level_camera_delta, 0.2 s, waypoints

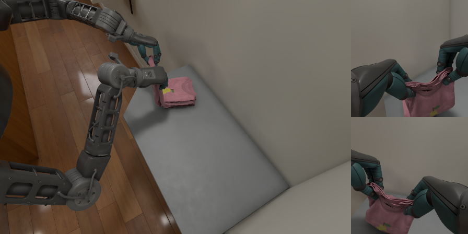R -51 588 531, 12 91 39, 95 -23 23, 2, tips 14 33 126, 22 50 126, 1 50 127, -13 47 122. L -71 587 626, 29 91 -30, -95 23 -23, 0, tips 15 -34 126, 21 -50 126, 2 -48 126, -13 -47 122. Base. Camera 816, 2 85 53, 100 -2 0

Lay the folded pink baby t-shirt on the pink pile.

R494503518499502503498t505536484i497480490m504488493r500501500 L496503519499502503500t504463483i497521490m503510494r500499500 B500500500
